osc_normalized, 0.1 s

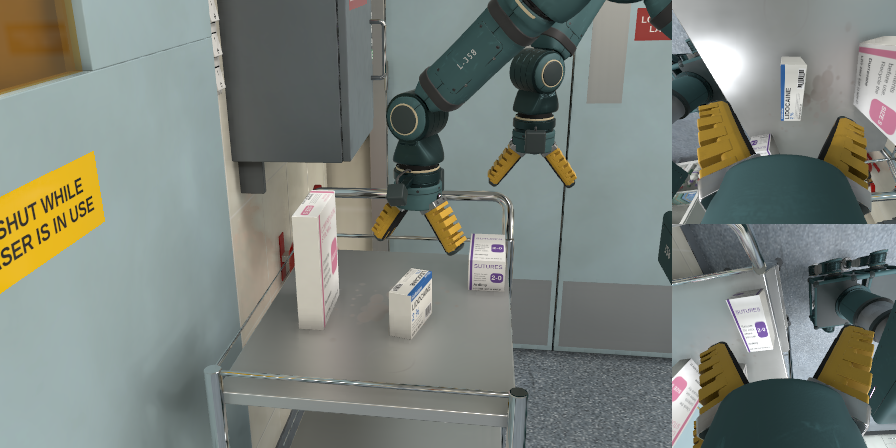R 399 -189 165, 0 0 -100, -100 0 0, 86. L 574 44 141, 0 0 -100, 92 -40 0, 83. Camera 483 1037 541, 20 -92 -34, -98 -20 -4

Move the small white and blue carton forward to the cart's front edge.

[0.000, 0.000, 0.000, 0.000, 0.000, 0.000, -0.98, 0.009, -0.010, -0.042, 0.002, 0.007, 0.051, -0.90]
